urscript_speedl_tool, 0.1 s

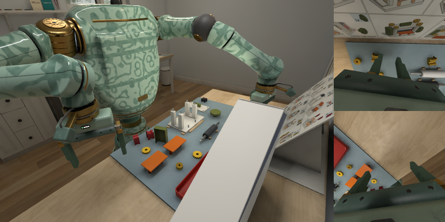R -194 290 302, 1 100 1, -95 1 -31, 110. L 375 384 589, 1 100 -1, -80 0 -60, 36. Base. Camera 450, -3 49 87, 100 7 0

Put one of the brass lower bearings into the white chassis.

speedl(in_tool([0.000, 0.000, 0.000, 0.00, 0.00, 0.00]), a=5) # right
rq_move(0) # right
speedl(in_tool([-0.064, -0.103, 0.042, 0.00, 0.00, 0.00]), a=5) # left
rq_move(172) # left
set_base([0.000, 0.000, 0.00])
